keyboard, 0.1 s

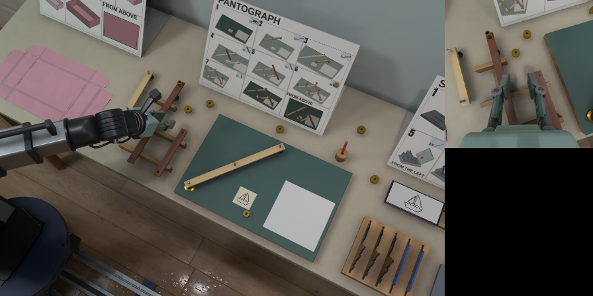R -224 1159 598, 43 78 45, 73 0 -69, 34. Base. Camera 1239, -5 92 40, 100 5 0

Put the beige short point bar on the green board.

> a16 f1 w20 q3
